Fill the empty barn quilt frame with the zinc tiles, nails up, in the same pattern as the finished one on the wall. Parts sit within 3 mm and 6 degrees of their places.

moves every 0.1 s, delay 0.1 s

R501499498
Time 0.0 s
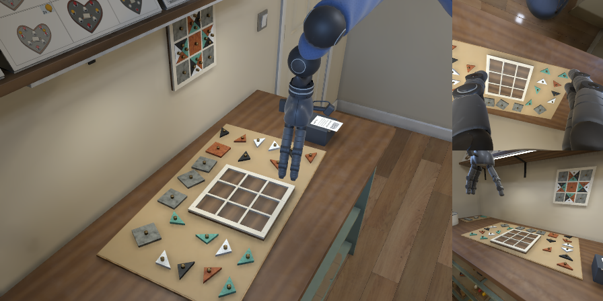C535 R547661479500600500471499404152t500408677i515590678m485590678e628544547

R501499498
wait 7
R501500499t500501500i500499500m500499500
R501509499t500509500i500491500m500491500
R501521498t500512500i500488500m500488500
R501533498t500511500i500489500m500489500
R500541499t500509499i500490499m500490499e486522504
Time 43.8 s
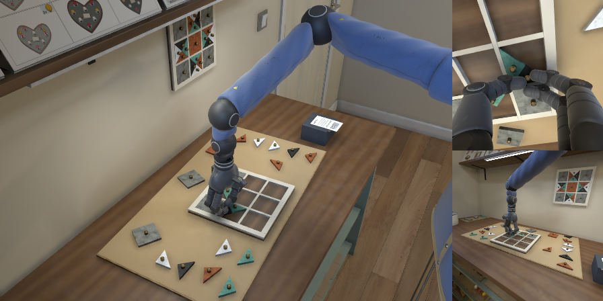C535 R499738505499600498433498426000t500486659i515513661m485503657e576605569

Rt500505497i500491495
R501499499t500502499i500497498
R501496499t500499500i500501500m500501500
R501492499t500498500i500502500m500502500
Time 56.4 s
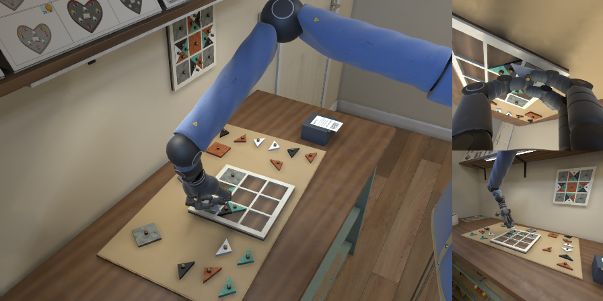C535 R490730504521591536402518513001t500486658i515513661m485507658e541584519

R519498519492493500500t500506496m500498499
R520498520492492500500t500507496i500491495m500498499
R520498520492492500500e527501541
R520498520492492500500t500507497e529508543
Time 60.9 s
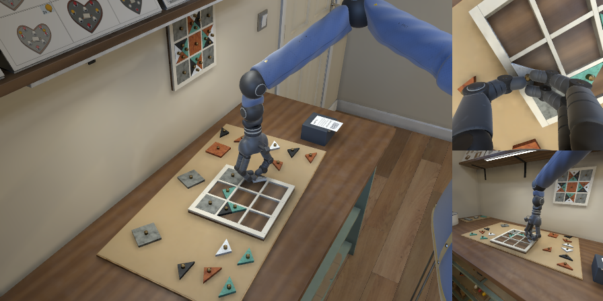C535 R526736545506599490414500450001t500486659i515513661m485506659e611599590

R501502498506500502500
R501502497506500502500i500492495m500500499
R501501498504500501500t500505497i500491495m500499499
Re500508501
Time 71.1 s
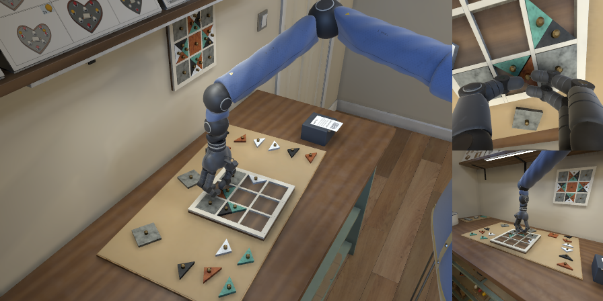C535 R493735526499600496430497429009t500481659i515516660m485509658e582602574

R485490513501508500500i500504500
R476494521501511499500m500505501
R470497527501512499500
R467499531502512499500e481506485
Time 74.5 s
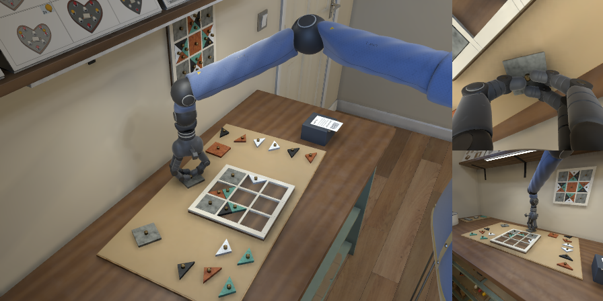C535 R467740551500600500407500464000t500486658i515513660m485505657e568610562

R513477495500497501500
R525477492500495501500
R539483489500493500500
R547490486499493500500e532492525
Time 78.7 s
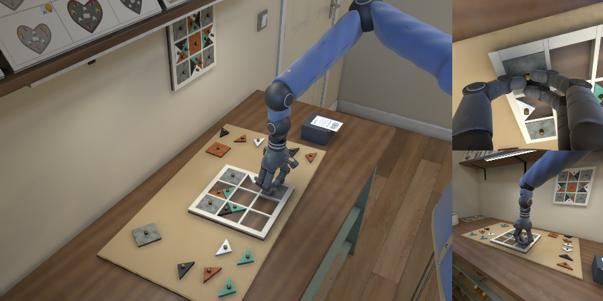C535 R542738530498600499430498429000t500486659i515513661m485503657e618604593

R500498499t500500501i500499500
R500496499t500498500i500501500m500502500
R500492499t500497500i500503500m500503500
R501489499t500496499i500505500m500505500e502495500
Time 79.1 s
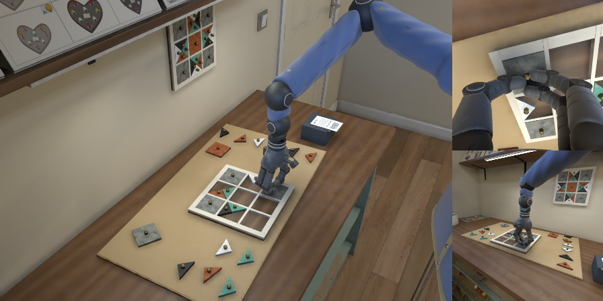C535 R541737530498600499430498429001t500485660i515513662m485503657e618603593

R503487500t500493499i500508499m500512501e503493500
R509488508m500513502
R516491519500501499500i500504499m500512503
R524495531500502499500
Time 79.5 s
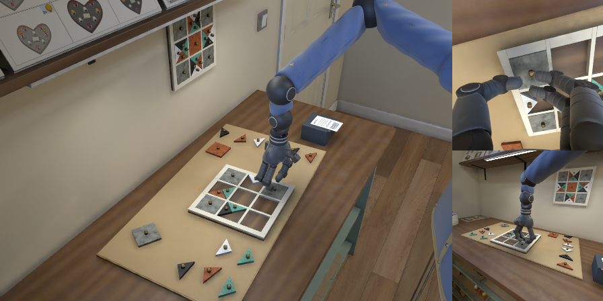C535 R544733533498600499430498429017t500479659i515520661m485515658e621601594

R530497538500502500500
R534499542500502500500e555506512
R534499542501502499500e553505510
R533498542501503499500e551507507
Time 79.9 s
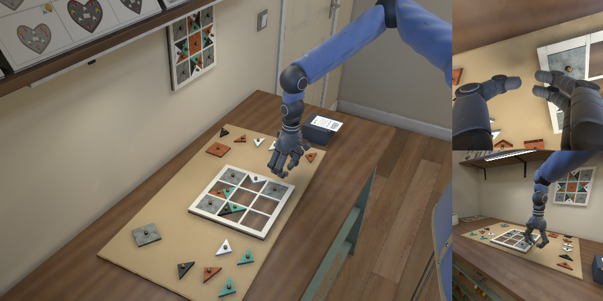C535 R556732550499600498428498431020t500478659i515521660m485520660e641602599

R533498542e551507505
R533498543501502499500i500499500
R533499543501502499500
R531499539501503500500
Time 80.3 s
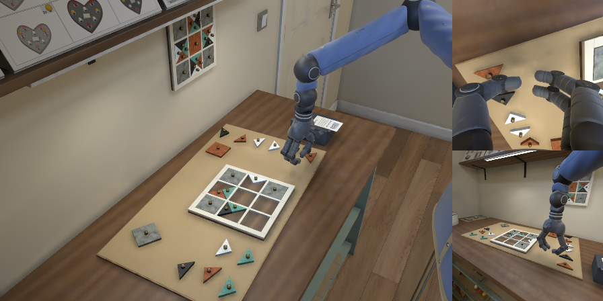C535 R570732569500600499426499433020t500478659i515521660m485520660e663605601

R528499534
R520502525501502499500
R512505515501502499500
R505507506
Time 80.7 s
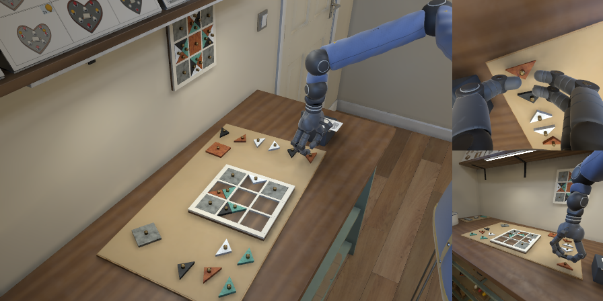C535 R581733582500600499424499436020t500478659i515520660m485520660e680610601

R502507501
R501504498
R501501498501500500500
hold
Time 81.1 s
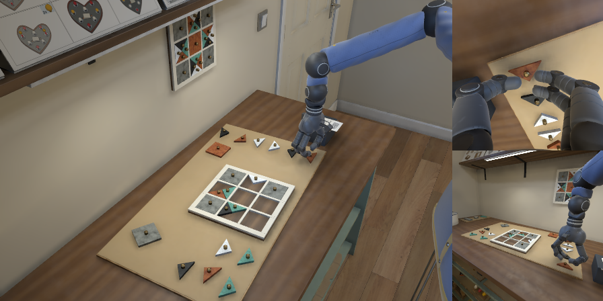C535 R582736584500600499423500436020t500478659i515520660m485520660e681611601

hold
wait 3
R499498499
hold
hold
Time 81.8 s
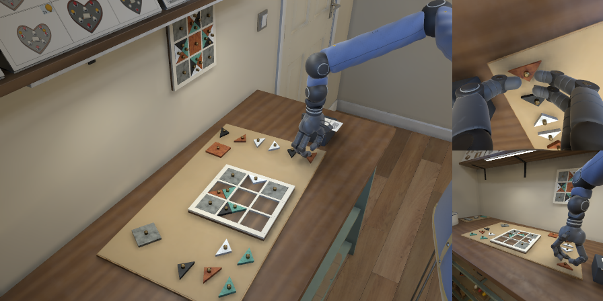C535 R581736584500600500423500436020t500478659i515520660m485520660e680611601

hold
R502506499t500505500i500495500m500496501
R502512500
R502511500t500505500i500495500m500495500
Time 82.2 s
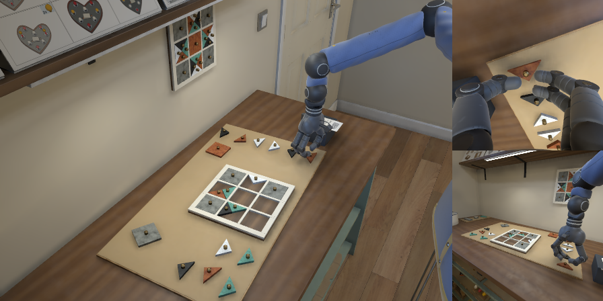C535 R581737584500600500423500436019t500478659i515520660m485519660e680611601

R501505499t500504500i500494500m500495500
Rt500503500i500495500m500495500
R501500499t500503500i500495500m500495500
Rt500498500i500495500m500499500e502504501
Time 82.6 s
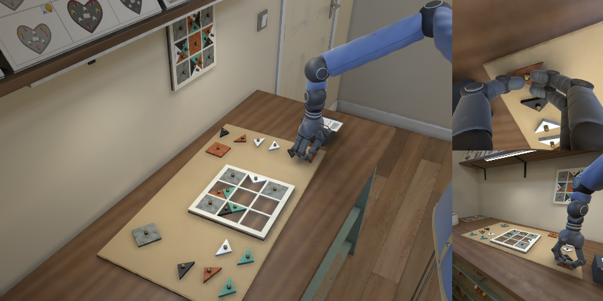C535 R581740584500600500423500436007t500484659i515513660m485514660e679612601

R501501499t500501499i500499499m500497498
Rt500505497i500497498m500495497
Rt500508496i500496497m500494496
hold
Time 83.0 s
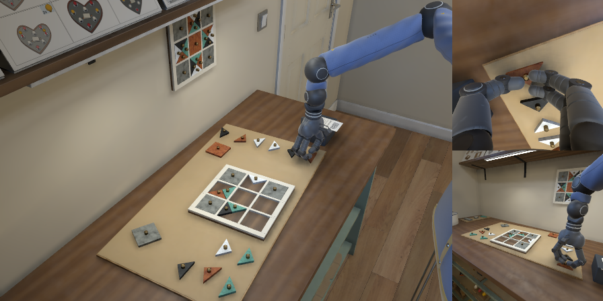C535 R581740584500600500423500436006t500483658i515511659m485513660e679612601

R501499499i500495498m500493496
R501496499
R501492499
R501486499t500507496i500493497
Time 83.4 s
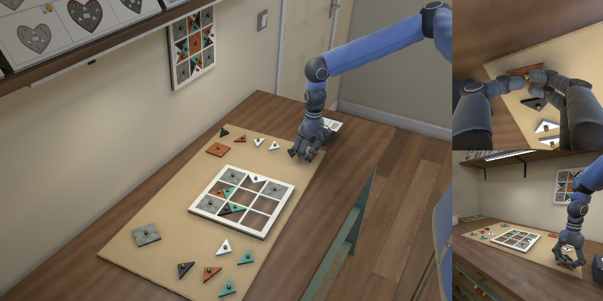C535 R581740584500600500423500436003t500485658i515511660m485509658e679612601

R500482497500499500500
R496479491500494500500
R490479485499489500500t500507496i500492497m500498500
R485485477499485499500
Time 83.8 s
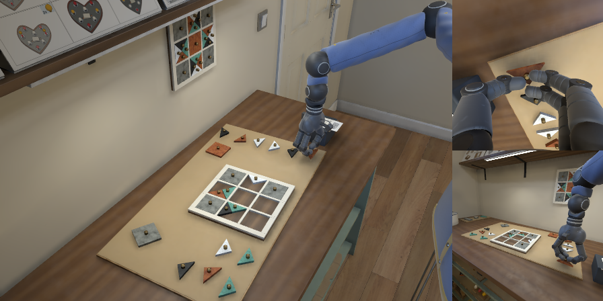C535 R581734583500600500425500433001t500485658i515512660m485506657e681612601

R482492471499482499500
R481497469499481500500
R480498469499482500500t500508496i500491496m500499500
R480498468499482500500
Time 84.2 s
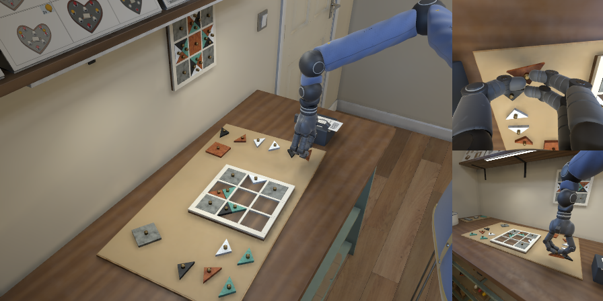C535 R573730572501600499444499417000t500485658i515512660m485504657e671609602

R480498467499481500500
R480498467498481500500e468494499
R479498468498482501500e467494497
R480498468498482501500e469495497
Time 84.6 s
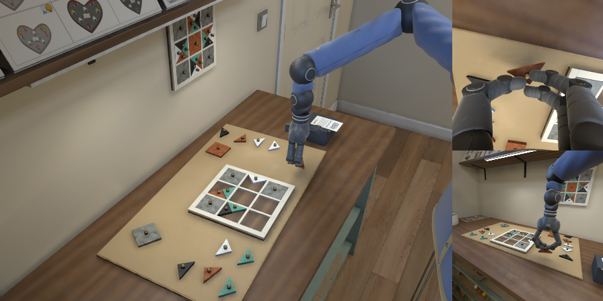C535 R565730559502600498469498405000t500486659i515512661m485504657e656607601

R481498468498482501500
R480498468499481501500
R480498468499481501500
R480499468498482501500e466497492
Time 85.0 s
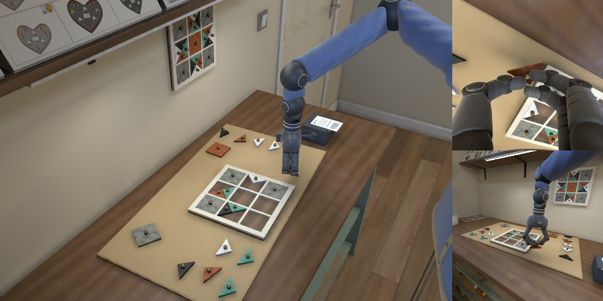C535 R556730545502600496496496400000t500486659i515512661m485504657e641605599

R480498468498482501500
R479498468498482501500
R480498467499482501500
R480499468499482501500e466497489
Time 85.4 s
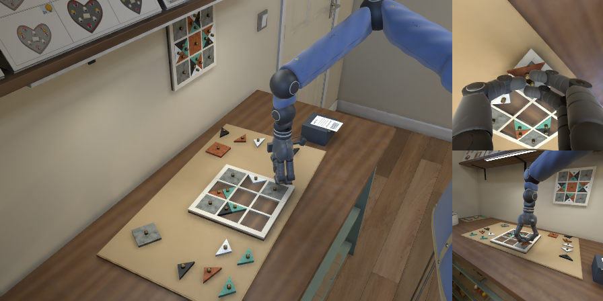C535 R547730532502600494523494403000t500486659i515512661m485504657e626603596

R480498468498481501500e466497487
R481498471498481501500e470498488
R484499474498482502500e477501490
R489501481498485502500e484501492
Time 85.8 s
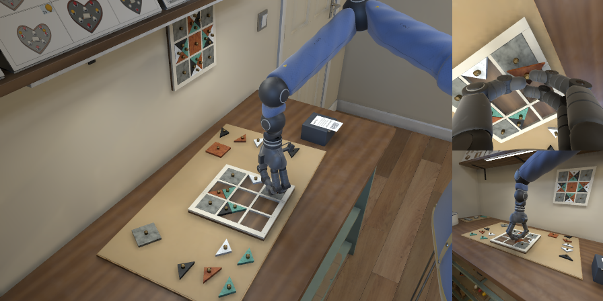C535 R538730519503600493549493413000t500486659i515512661m485504657e610602590

R494503488499487501500e489503495
R497505494499492501500
R499507497
R501507498
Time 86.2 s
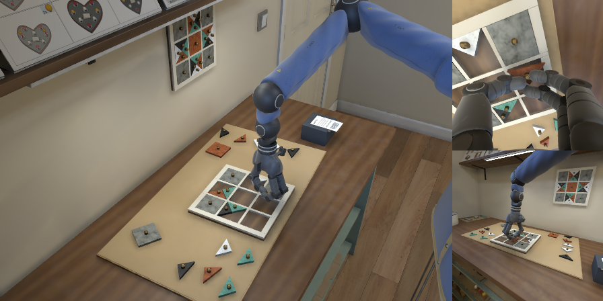C535 R534732513503600492564492424000t500486659i515512661m485504657e605602587

R501503498
R501501499
hold
hold
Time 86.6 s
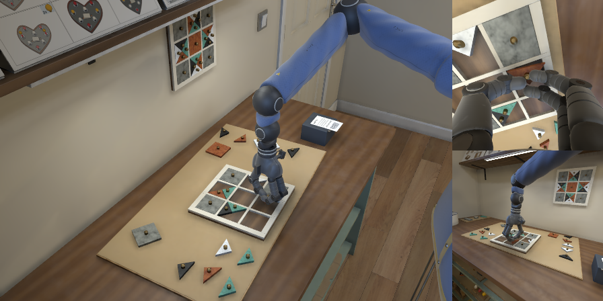C535 R534734513503600491565492424000t500486659i515512661m485504657e604604587

hold
hold
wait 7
R502499497501496502500
R502501496501492503500
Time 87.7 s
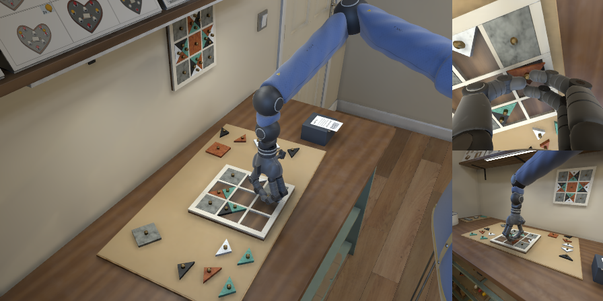C535 R534734513502600492565492424000t500486659i515512661m485504657e604604587

R502502497501493502500
R501502499
R500501501
R499501502
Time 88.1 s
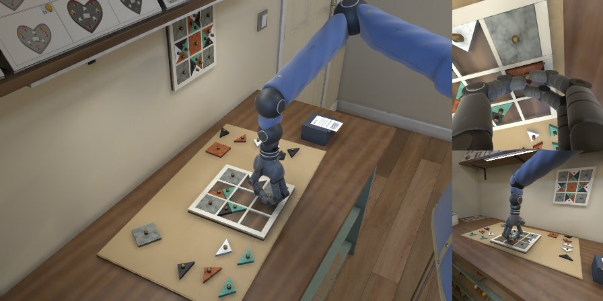C535 R535736513501600493571495430000t500486659i515512661m485504657e604604588

R500502501502500501500
R501503499504500502500
R502503497506500502500
R502502497506500502500
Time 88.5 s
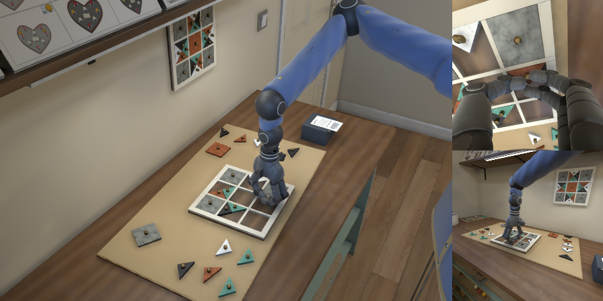C535 R535737513499600496571498429000t500486659i515512661m485504657e604605587

R501501498504500501500
R501500499
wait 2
R501499499t500504498i500495498
R501498499t500500501i500499500
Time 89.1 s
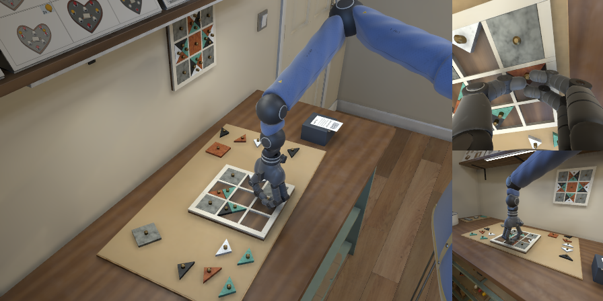C535 R535738513498600501571502429000t500486659i515512661m485504657e600605586

R501495499t500498500i500501500m500502500
R501492499t500497500i500503500m500503500
R501489499t500496499i500504499m500505500e503493501
R501488500t500492500i500509500m500513502
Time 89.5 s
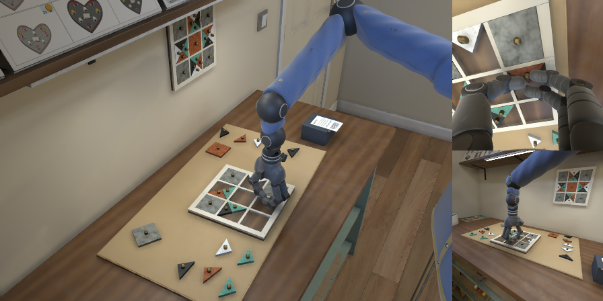C535 R535736513498600501571502429003t500484659i515513661m485505657e601604586

R504488509t500494500i500507500m500513503
R509491520500501500500
R514494533500502500500m500506502
R518497540500502499500e539500516
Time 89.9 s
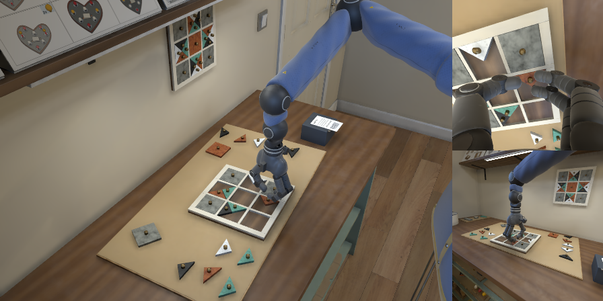C535 R537732519497600501570502429019t500478659i515521661m485518659e606601588

R519498544t500501499i500500499e544500517
R518498545500501500500e543503514
R519499545500502500500e544505513
R520499545e543506511
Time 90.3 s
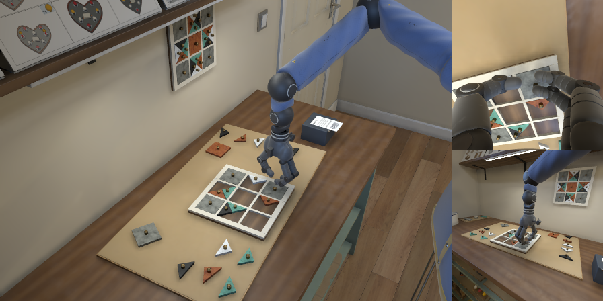C535 R545732539498600500569502427020t500478658i515521660m485520660e624601595

R520499546501501499500e541504510
R519499546501502499500e538506508
R519499545e539505507
R520498545500501500500e538504505
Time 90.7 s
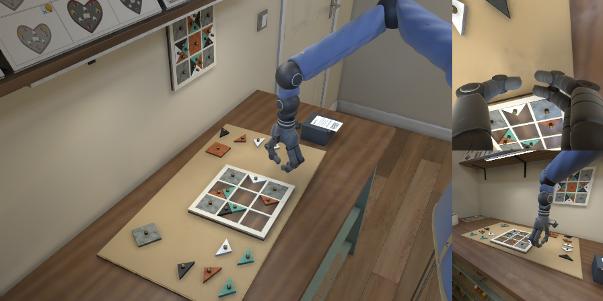C535 R553732559499600500567501426020t500478658i515521660m485520660e642603599

R519498546500501500500
R519498545500502499500
R518499542501502499500
R515499536501502500500
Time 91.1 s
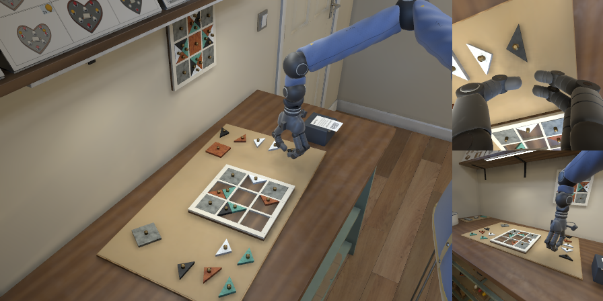C535 R561732579500600499566500424020t500478658i515521660m485520660e658605601

R511502526
R507506516
R503507506501501499500
R502507501
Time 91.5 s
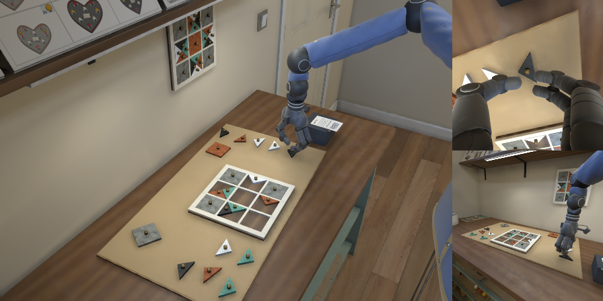C535 R565734590500600500564500424020t500478658i515521660m485520660e665607602

R500504498
R500501498
hold
hold
hold
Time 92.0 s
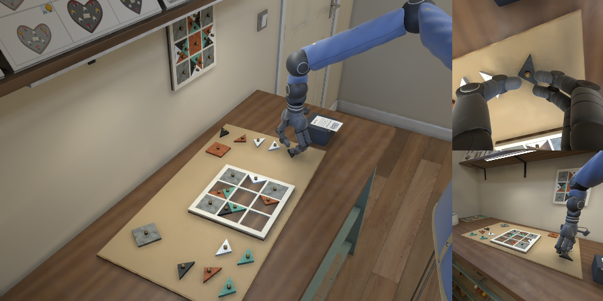C535 R565736590500600500564500423020t500478658i515521660m485520660e664608602

hold
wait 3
R501504499500499500500t500505500i500495500m500495500
R501509499
R501509499m500495500
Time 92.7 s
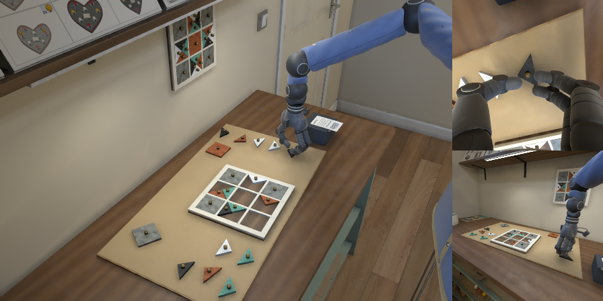C535 R565738590500600500564500424016t500480658i515519660m485518660e664608602

R501505499t500503500i500495500m500495500
R500501499t500503500i500495500m500495500
Rm500495500e502506501
Rt500503500i500495500m500495500
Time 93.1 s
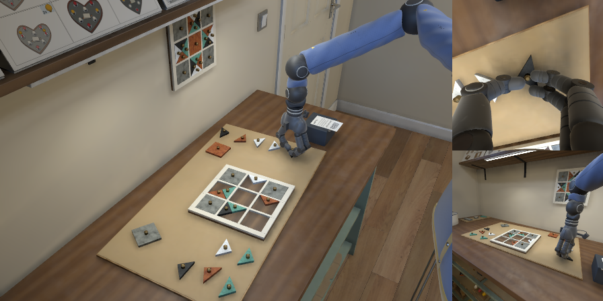C535 R565740590501600500565500424006t500485658i515513660m485512660e663609602

R502500499t500499500i500501500m500495500
Rt500501499i500498499m500499499
Rt500504497i500496498m500498498
Rt500507496i500494497m500497497
R501498499
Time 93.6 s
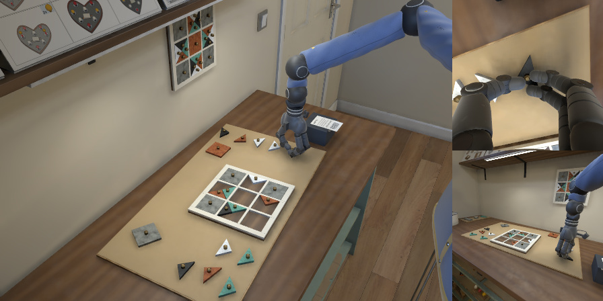C535 R565740590500600500564500424003t500485658i515512660m485508659e663610602

R501495499t500508496i500493497m500497498
R501491499
R500486499i500492497m500498500
R499482497i500491496
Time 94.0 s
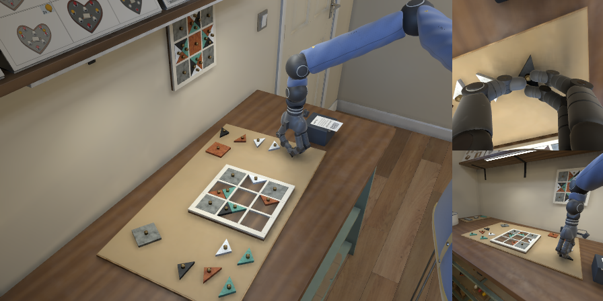C535 R565739590500600500565500424000t500486658i515513660m485505657e664610602

R493480488501499501500
R486480477
R478486466502499500500e472492499
R472492458502499500500e462493498
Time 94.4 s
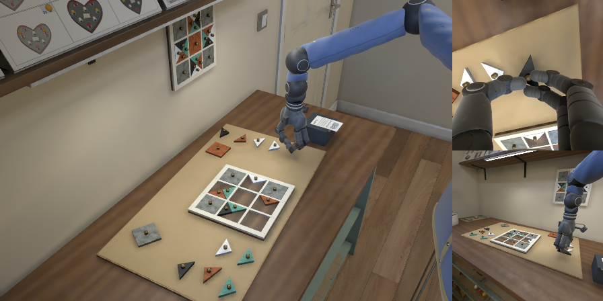C535 R562732585499600501565501424000t500487658i515513661m485504657e663609602

R470496455502498500500e456494496
R470497453e453495494
R470498453501499500500t500507497i500489495m500499500e453495493
R470498453502499501500e451492490
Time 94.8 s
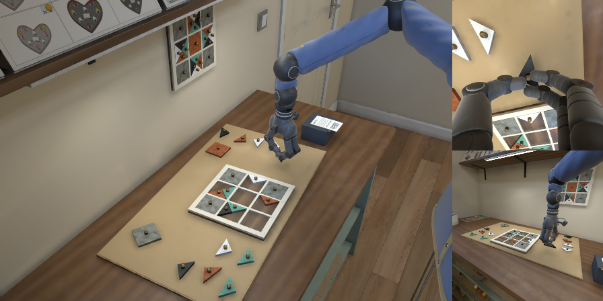C535 R550730567499600504567503426000t500487658i515513661m485503657e644605600

R470498453502498501500e448489487
R470498454
R473498456501498501500
R477500462502498501500
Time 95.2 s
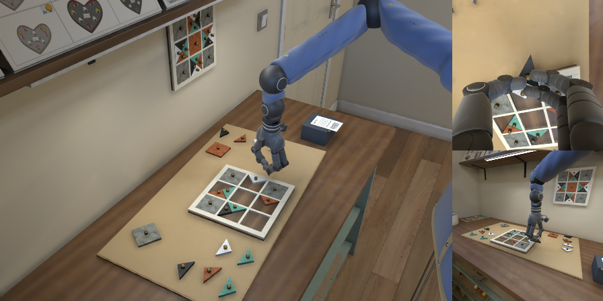C535 R536730548499600506568505427000t500487659i515513661m485503657e622601594

R483501472
R489504482501499501500e481501492
R496507491
R500507497
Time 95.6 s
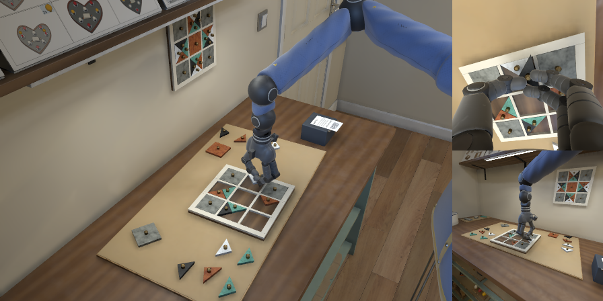C535 R528731536498600508569508428000t500487659i515513661m485503657e608601589

R501505499
R500503499
hold
hold
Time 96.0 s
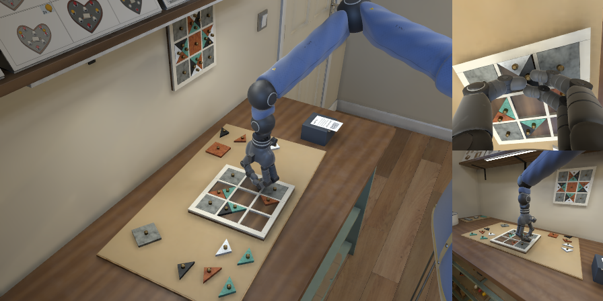C535 R528734535497600508570508429000t500487659i515513661m485503657e607603589

R501499499
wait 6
Rt500508496i500488494m500499500
R502498499
hold
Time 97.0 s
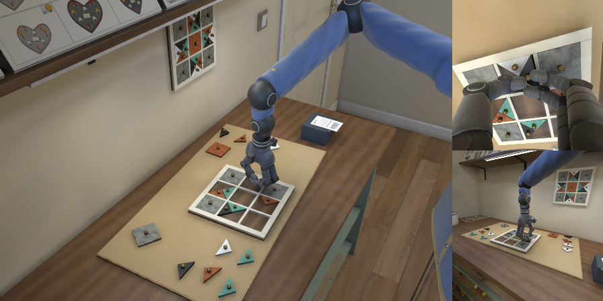C535 R528735535497600508570508429000t500487659i515513661m485503657e607603589

hold
hold
R500500498502501500500
R499502498503502500500
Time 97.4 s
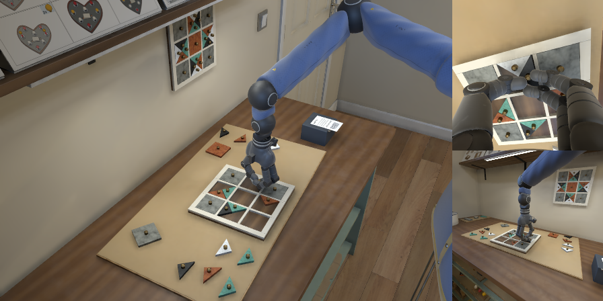C535 R528735535497600509570508429000t500487659i515513662m485502657e607603589

R499503498503502499500
R501503498
R502501497
R502501496
